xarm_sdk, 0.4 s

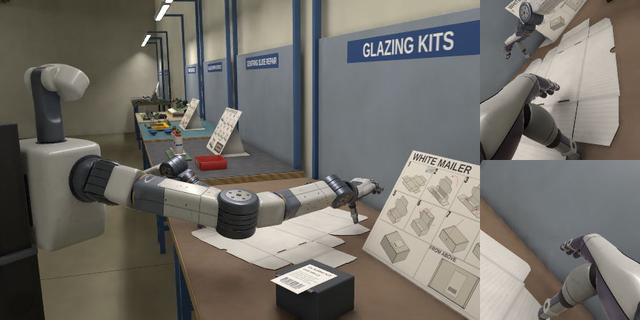R 702 -619 74, 62 -2 -79, 78 -4 62, 96, tips 15 -12 123, 21 106 124, 4 106 125, -13 107 122, -28 104 102. L 424 -256 27, 7 -25 -97, -27 93 -26, 96, tips 15 12 123, 21 -106 124, 4 -106 125, -12 -107 122, -28 -104 102. Base. Camera -585 -1187 480, 76 62 -18, 63 -78 -3
right.set_servo_cartesian([702.1, -619.0, 73.5, 141.8, -0.5, 87.8])
right.set_gripper_position(850)
right.move_thumb(15.0, -12.1, 123.0)
right.move_index(21.1, 105.7, 124.2)
right.move_middle(4.0, 106.4, 125.3)
right.move_ring(-12.5, 106.8, 121.6)
right.move_little(-28.1, 104.4, 102.2)
left.set_servo_cartesian([424.2, -255.6, 27.3, -165.0, -0.2, -163.9])
left.set_gripper_position(850)
left.move_thumb(15.1, 12.0, 123.1)
left.move_index(21.1, -105.7, 124.2)
left.move_middle(4.0, -106.2, 125.3)
left.move_ring(-12.5, -106.9, 121.5)
left.move_little(-28.1, -104.4, 102.2)
base.move(0.0, 0.0, 0.0)

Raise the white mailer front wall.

right.set_servo_cartesian([771.8, -616.3, 57.7, 140.2, -0.1, 83.9])
right.move_thumb(14.9, -12.0, 123.1)
right.move_index(21.1, 105.6, 124.2)
right.move_middle(3.9, 106.3, 125.3)
right.move_ring(-12.6, 106.7, 121.6)
right.move_little(-28.1, 104.3, 102.2)
left.set_servo_cartesian([424.2, -255.7, 25.3, -164.8, -0.2, -163.9])
base.move(-0.1, 0.0, 0.0)
